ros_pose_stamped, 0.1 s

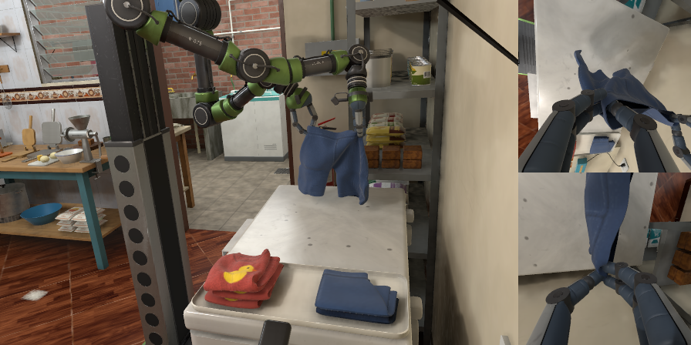R 671 104 288, 3 17 -99, -10 98 16, 0, tips 0 -9 145, 12 5 147, -12 5 147. L 491 134 287, 26 -5 -96, 95 18 25, 0, tips 0 5 147, 12 -6 147, -12 -6 148. Base. Camera 793 -1244 598, -32 90 -30, 95 31 -9
right_pose: {position: {x: 0.6708, y: 0.1040, z: 0.2879}, orientation: {x: -0.047, y: 0.995, z: 0.084, w: 0.021}}
right_gripper: {position: 0.0000}
right_thumb: {thumb_x: 0.0000, thumb_y: -0.0086, thumb_z: 0.1451}
right_index: {index_x: 0.0115, index_y: 0.0049, index_z: 0.1467}
right_middle: {middle_x: -0.0115, middle_y: 0.0046, middle_z: 0.1472}
left_pose: {position: {x: 0.4908, y: 0.1340, z: 0.2870}, orientation: {x: 0.637, y: 0.760, z: 0.065, w: 0.115}}
left_gripper: {position: 0.0000}
left_thumb: {thumb_x: 0.0000, thumb_y: 0.0053, thumb_z: 0.1471}
left_index: {index_x: 0.0115, index_y: -0.0055, index_z: 0.1473}
left_middle: {middle_x: -0.0115, middle_y: -0.0062, middle_z: 0.1481}
base: {forward: 0.0000, left: 0.0000, turn_left: 0.000}

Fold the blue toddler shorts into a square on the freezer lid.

right_pose: {position: {x: 0.6712, y: 0.1006, z: 0.2883}, orientation: {x: -0.046, y: 0.995, z: 0.085, w: 0.021}}
right_thumb: {thumb_x: 0.0000, thumb_y: 0.0016, thumb_z: 0.1407}
right_index: {index_x: 0.0115, index_y: -0.0028, index_z: 0.1427}
right_middle: {middle_x: -0.0115, middle_y: -0.0053, middle_z: 0.1427}
left_pose: {position: {x: 0.4909, y: 0.1309, z: 0.2875}, orientation: {x: 0.637, y: 0.760, z: 0.066, w: 0.115}}
left_thumb: {thumb_x: 0.0000, thumb_y: -0.0097, thumb_z: 0.1398}
left_index: {index_x: 0.0115, index_y: 0.0048, index_z: 0.1424}
left_middle: {middle_x: -0.0115, middle_y: 0.0067, middle_z: 0.1425}
